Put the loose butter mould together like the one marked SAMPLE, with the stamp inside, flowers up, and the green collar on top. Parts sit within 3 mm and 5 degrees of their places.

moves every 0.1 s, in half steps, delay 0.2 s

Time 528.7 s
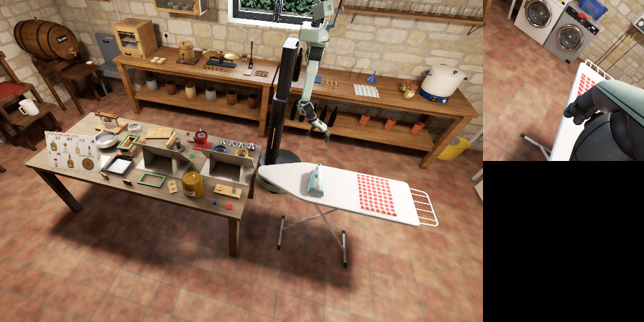C546 R653776591500600500595500467115t519487648i527625649m505626650r484626645e640760669

hold
hold
hold
hold
B502500500
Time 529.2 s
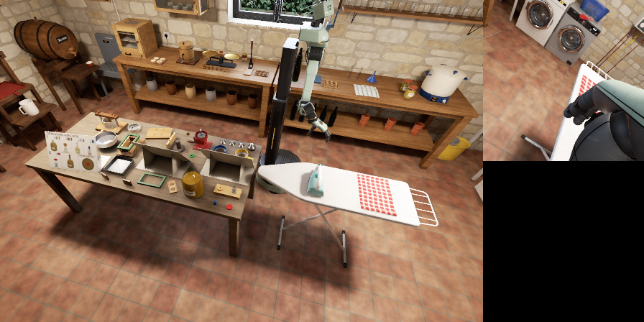C546 R654776591500600500595500468115t519487648i527625649m505626650r484626645e640760669

B505500499
B510500499
B514500500
B518500502
B522500502
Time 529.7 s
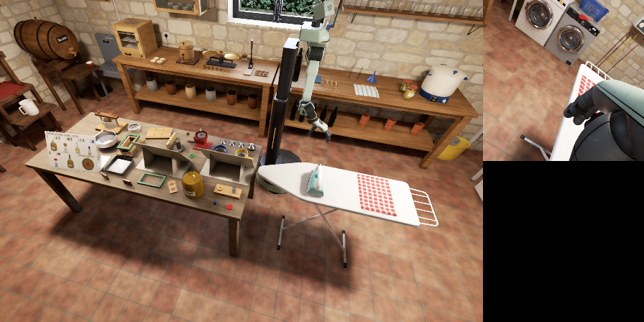C546 R656776590500600500594500467115t519487648i527625649m505626650r484626645e643760668

B527500502
B530500501
B534500501
B538500501
B541500500
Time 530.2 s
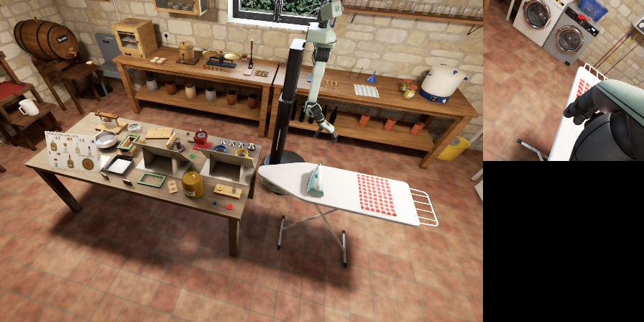C546 R670776585500600500594500467115t519487648i527625649m505626650r484626645e658760663

B543500500
B547500500
B550500499
B553500499
B555501499
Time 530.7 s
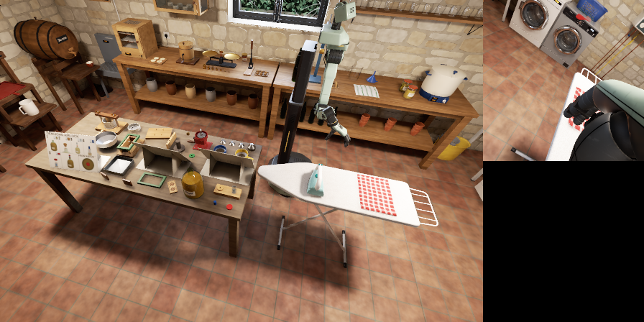C546 R691776577500600500594500467115t519487648i527625649m505626650r484626645e681760654

B557501498
B560500496
B561500496
B562500498
B564500497
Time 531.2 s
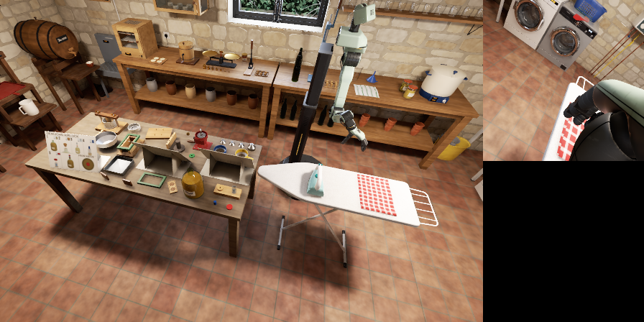C546 R723776565500600500594500466115t519487648i527625649m505626650r484626645e711760643

B565500497
B565500497
B566500497
B566500496
B566500496
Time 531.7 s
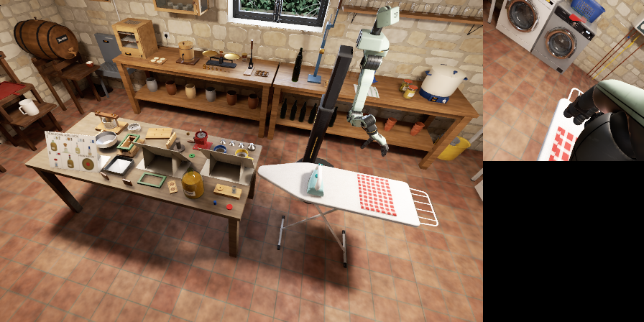C546 R753776554500600500594500465115t519487648i527625649m505626650r484626645e745760631

B565500497
B564500497
B563500497
B563500497
B562500497
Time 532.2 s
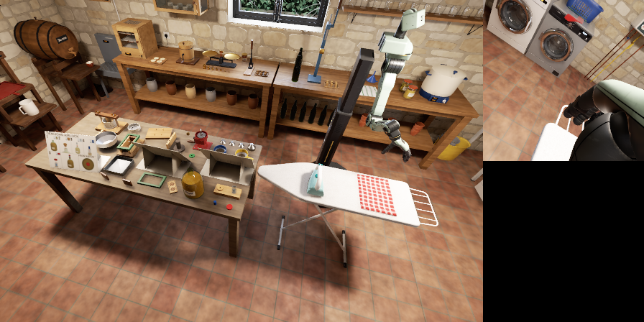C546 R785776540500600500593500464115t519487648i527625649m505626650r484626645e778760618

B559500497
B557500497
B555500497
B552500497
B550500498
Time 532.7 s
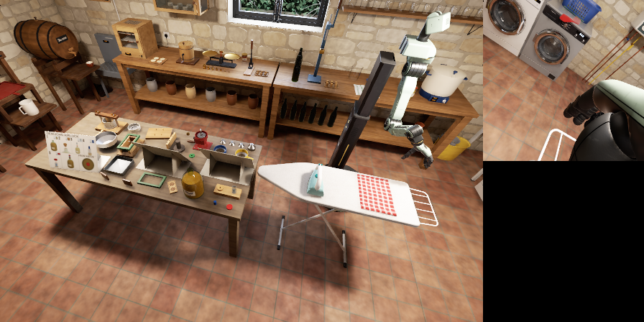C546 R815776528500600500593500463115t519487648i527625649m505626650r484626645e808760605

B547500498
B543500498
B541500498
B538500498
B533500499
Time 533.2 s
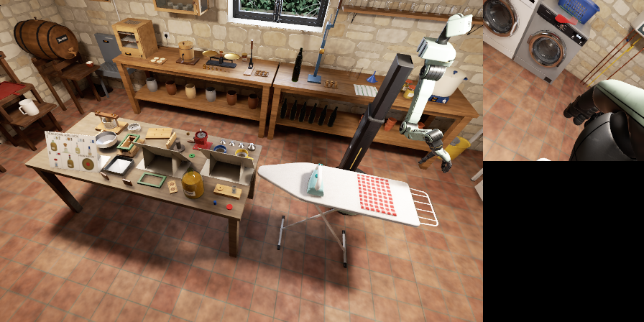C546 R839776518500600500593500462115t519487648i527625649m505626650r484626645e832760596

B529500499
B526500499
B522500499
B518500499
B514500499
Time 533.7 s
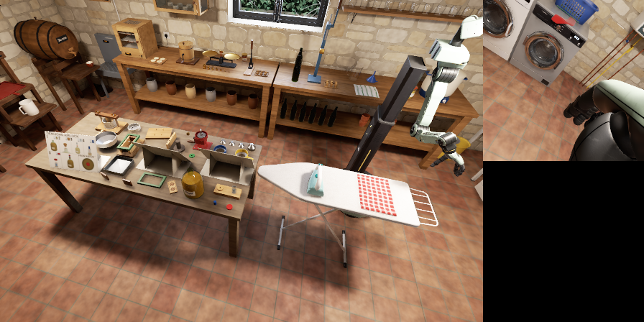C546 R855776511500600500592500462115t519487648i527625649m505626650r484626645e846760590

B510500499
B505500500
B502500499
B504500496
B508500491
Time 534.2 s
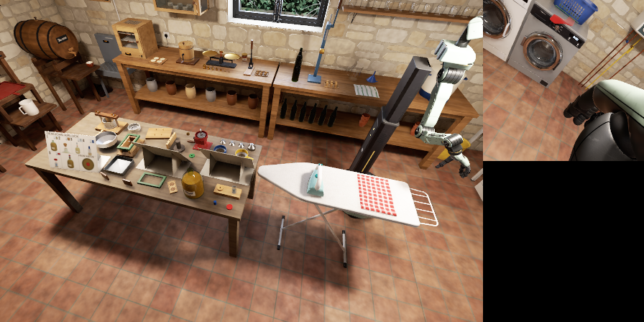C546 R859776509500600500592500461115t519487648i527625649m505626650r484626645e850760588

B513500486
B519500481
B524500476
B528499470
R498500500 B533499465
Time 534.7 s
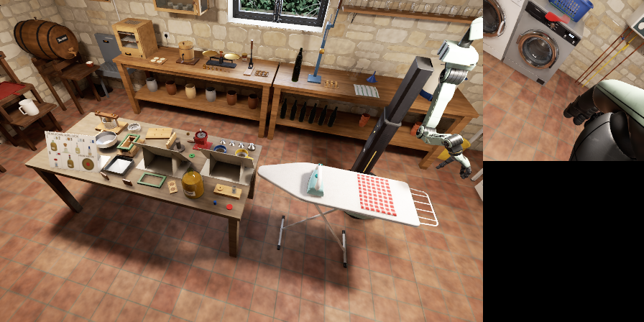C546 R859776506500600500590500457115t519487648i527625649m505626650r484626645e855760584

B537499462
B541498458
B545498453
B548498452
B551498448
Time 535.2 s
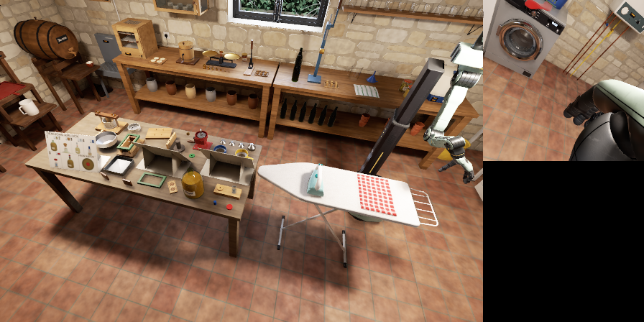C546 R856776496500600500583500444115t519487648i527625649m505626650r484626645e865760573

B555497444
B558497441
B560497439
B561496437
B562496435
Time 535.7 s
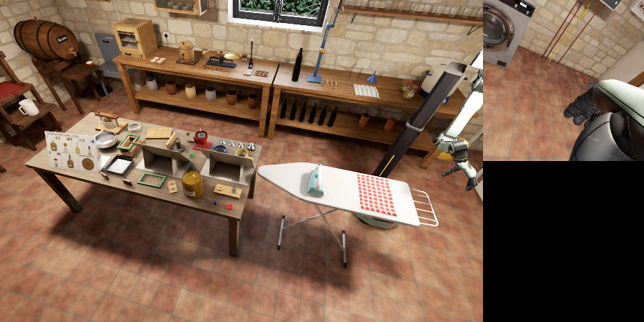C546 R853776482500600500569500428115t519487648i527625649m505626650r484626645e878760555

R496500501 B564496436
B565496435
B565496434
B565496434
B565496434
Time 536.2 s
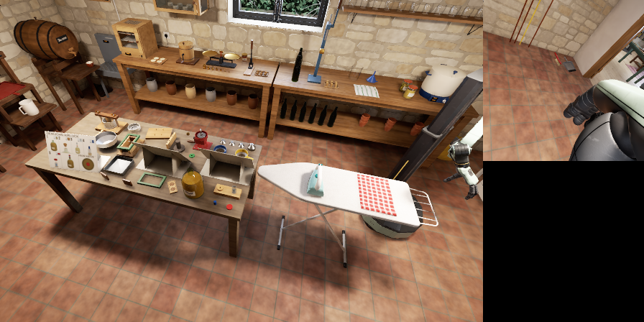C546 R844776468500600500548500412115t519487648i527625649m505626650r484626645e887760532

B563496436
B562496437
B561496438
B558496441
B556496444
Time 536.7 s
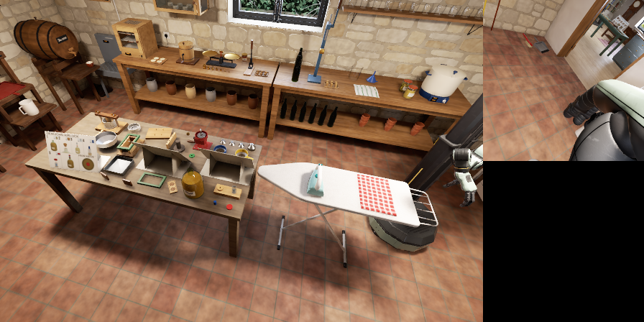C546 R832776455500600500525500403115t519487648i527625649m505626650r484626645e889760507

R500500500 B554496447
B551497450
B547497454
B543497457
B539498461
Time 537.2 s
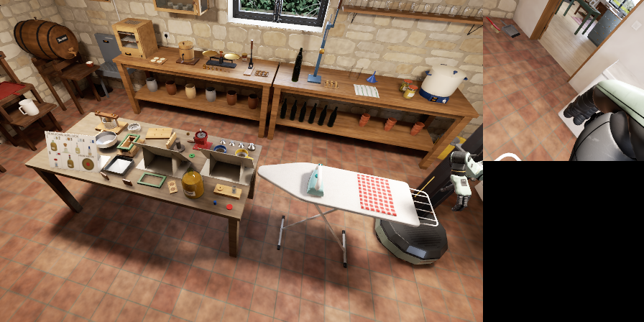C546 R819776447500600500503500400115t519487648i527625649m505626650r484626645e887760486

B535498467
B531498470
R500500500 B526498476
B521499482
B517499487
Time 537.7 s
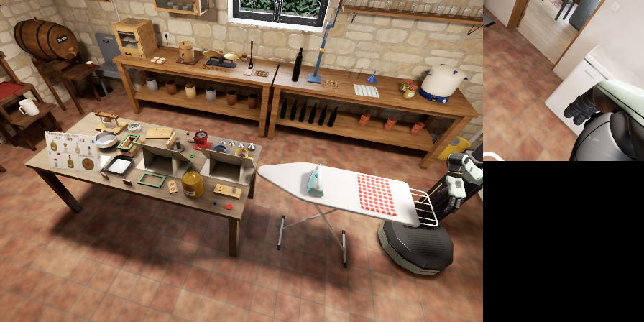C546 R810776445500600500488500401115t519487648i527625649m505626650r484626645e883760473

R502498502 B512499490
B507499494
hold
R500500502
hold
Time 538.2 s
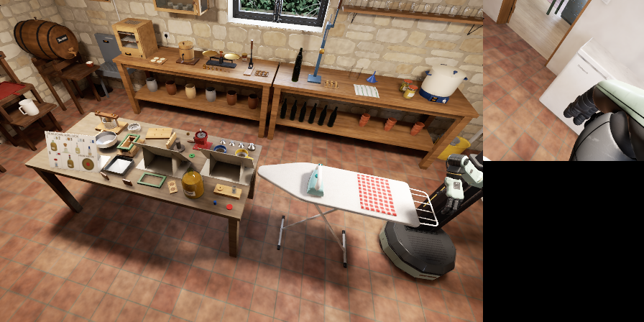C546 R807776442500600500484500401115t519487648i527625649m505626650r484626645e882760469

hold
hold
hold
hold
B500500500
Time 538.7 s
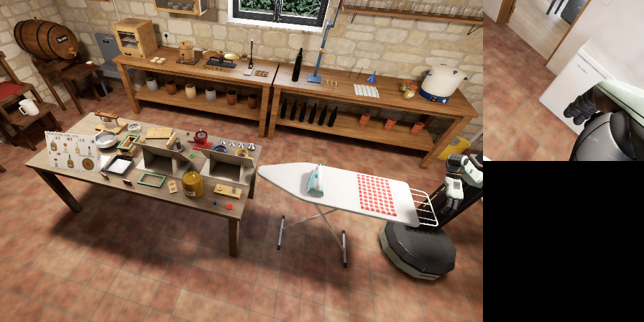C546 R807776443500600500484500401115t519487648i527625649m505626650r484626645e881760469

B501500499
B504500498
B507500496
B510500494
B514500492
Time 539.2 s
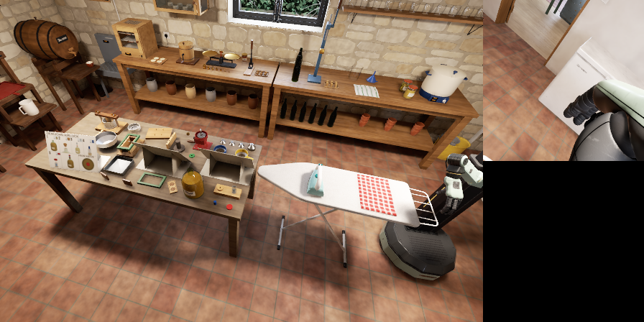C546 R806776443500600500483500401115t519487648i527625649m505626650r484626645e881760468

B518500490
B521500489
B524500487
B527500484
B529500482
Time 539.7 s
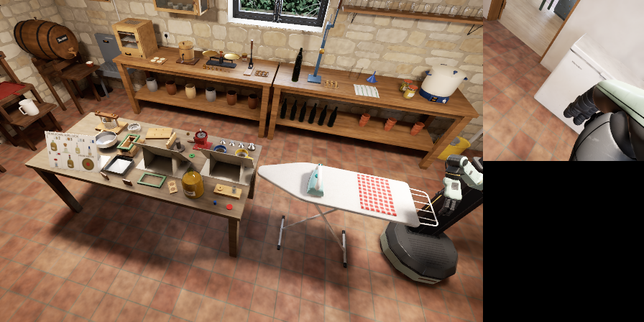C546 R802776440500600500478500402115t519487648i527625649m505626650r484626645e878760461

B532500480
R500500500 B536500477
B539500474
B541500471
B544499468
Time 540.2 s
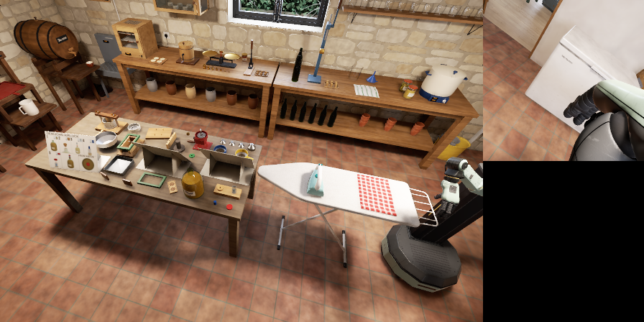C546 R795776434500600500469500405115t519487648i527625649m505626650r484626645e872760447

B547499465
B549499465
B550499463
R500500500 B553499460
B555498457
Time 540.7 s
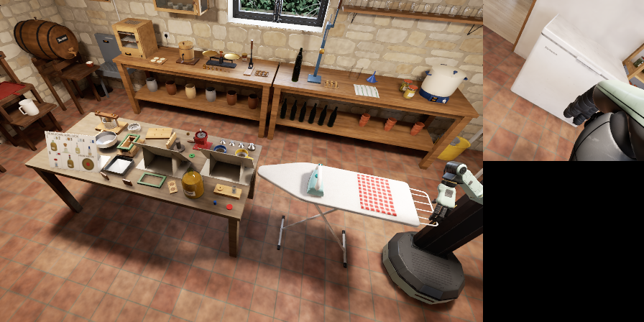C546 R782776426500600500456500410115t519487648i527625649m505626650r484626645e861760429

B557498455
B559498456
B560498455
B561498453
B563497453
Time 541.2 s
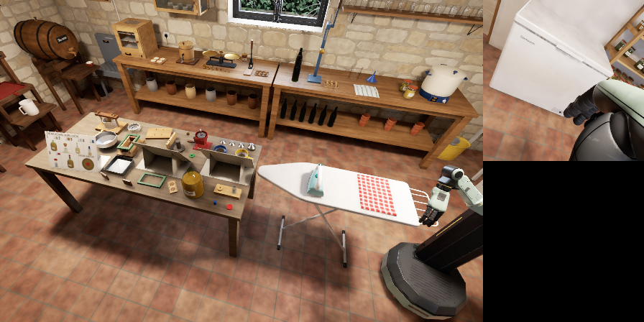C546 R768776421500600500443500418115t519487648i527625649m505626650r484626645e845760410

B564497451
B565497452
B565497452
B566497451
R500500502 B567497450
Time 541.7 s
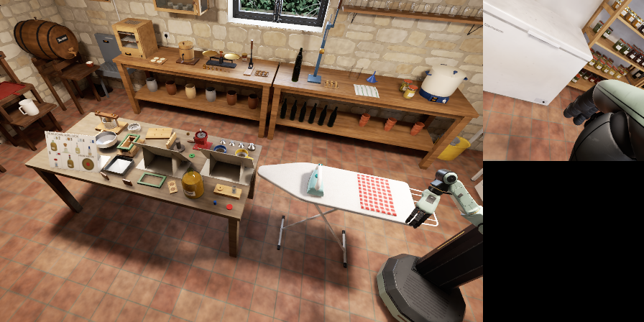C546 R748776417500600500427500432115t519487648i527625649m505626650r484626645e823760392

B567497450
B567497450
B567497450
B566496450
B566496451
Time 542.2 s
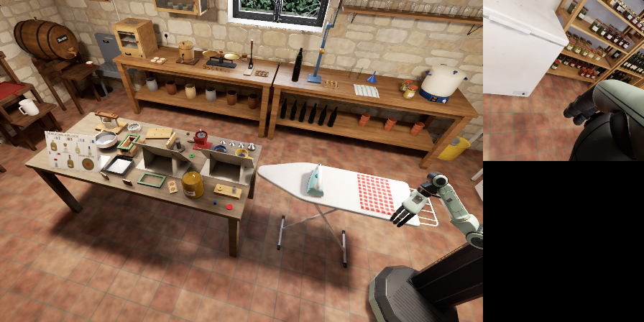C546 R730776417500600500416500446115t519487648i527625649m505626650r484626645e797760379

B565497454
B564497454
B563497453
B562497454
B561497455
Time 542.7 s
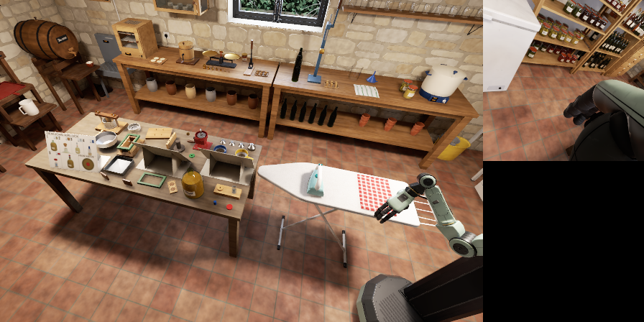C546 R711776421500600500407500463115t519487648i527625649m505626650r484626645e770760370

B559497456
B558497458
B556497460
R500500500 B554497461
B551498464
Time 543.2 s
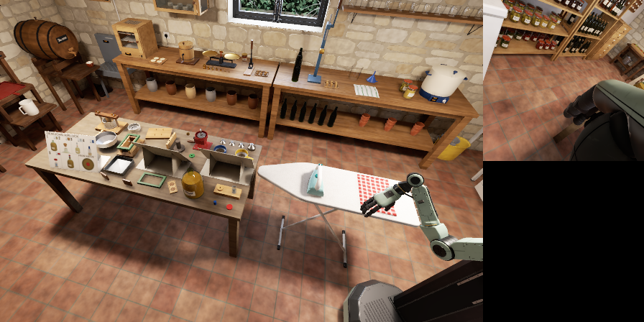C546 R695776428500600500402500480115t519487648i527625649m505626650r484626645e744760367

B550498466
B548498466
B545498469
B542498472
B539499474
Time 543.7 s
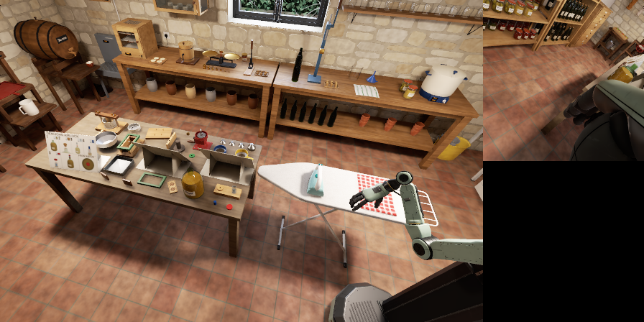C546 R683776435500600500400500495115t519487648i527625649m505626650r484626645e723760368

B536499476
B534499477
R500500500 B531499480
B528499483
B525499485
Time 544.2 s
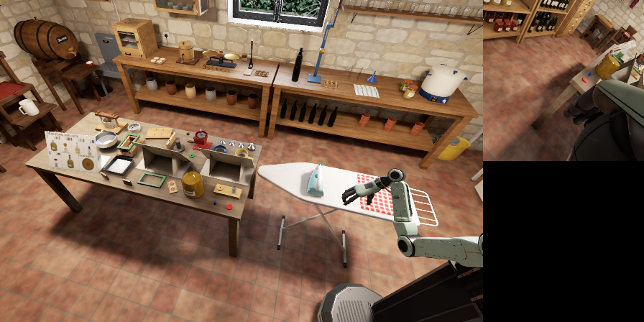C546 R674776442500600500400500506115t519487648i527625649m505626650r484626645e707760371

B522500487
B519500489
B515500490
B512500492
B509500493
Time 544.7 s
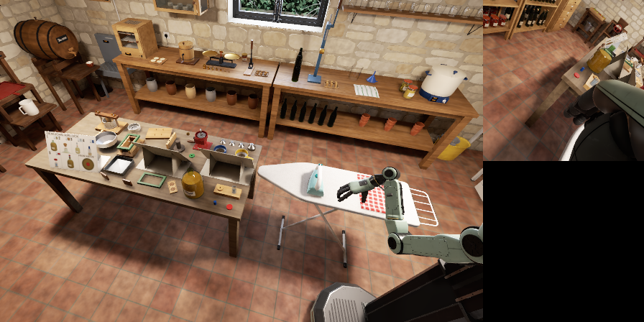C546 R669776447500600500401500512115t519487648i527625649m505626650r484626645e698760373

B505500495
hold
hold
hold
hold
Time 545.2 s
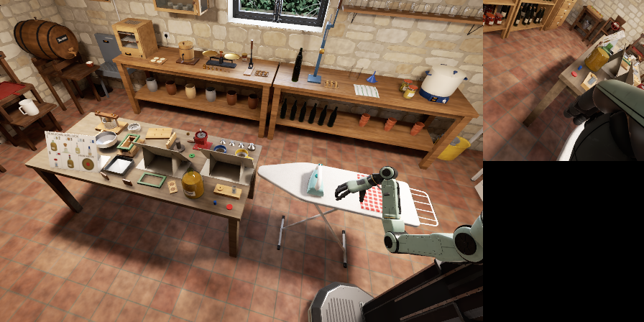C546 R667776448500600500401500513115t519487648i527625649m505626650r484626645e696760374

hold
hold
hold
B505500498
B515500494
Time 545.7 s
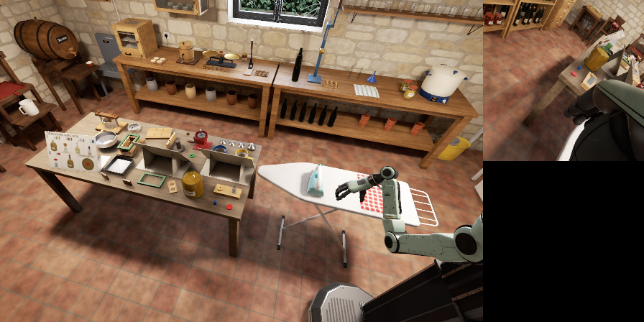C546 R667776448500600500401500513115t519487648i527625649m505626650r484626645e696760374

B525500490
B534500487
B542500484
B549499480
R500500500 B554499476
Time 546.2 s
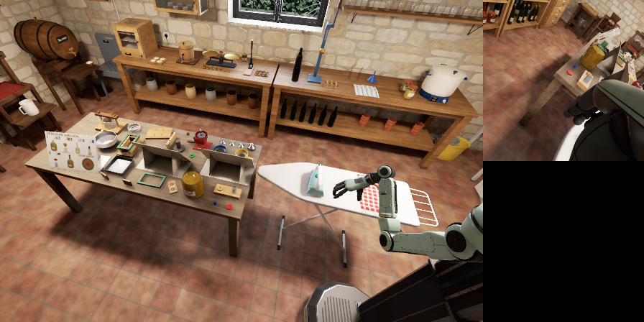C546 R661776452500600500402500518115t519487648i527625649m505626650r484626645e683760377

B557499475
B557499474
B556499474
B553499475
B549499477
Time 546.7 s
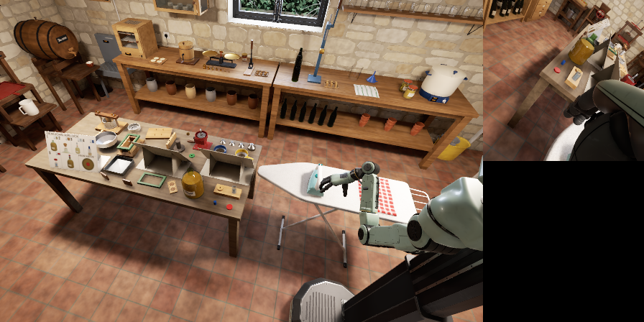C546 R642776462500600500404500527115t519487648i527625649m505626650r484626645e658760386

B542499480
B534500484
B525500489
B514500493
B505500497
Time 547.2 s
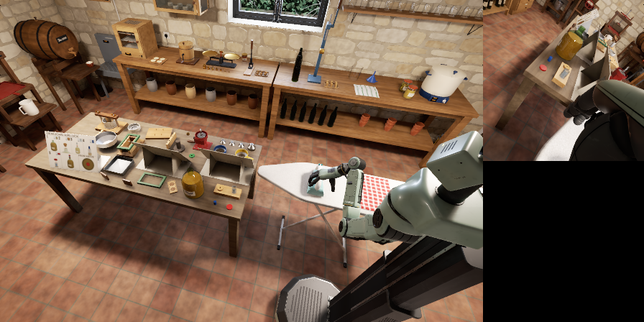C546 R629776471500600500406500534115t519487648i527625649m505626650r484626645e641760393

B504500500
B509500503
B515500506
B521500510
B526500514
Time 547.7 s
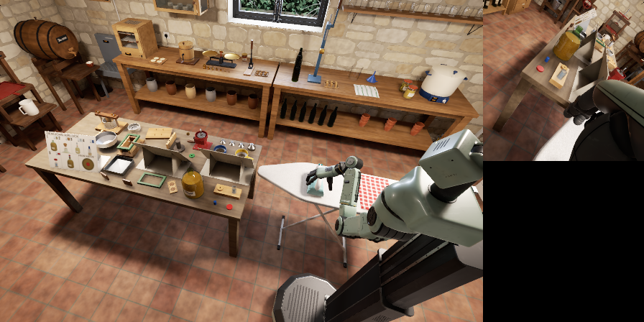C546 R624776473500600500406500534115t519487648i527625649m505626650r484626645e636760395

B531501517
B536501520
B541501520
R494500501 B546501522
B550501524
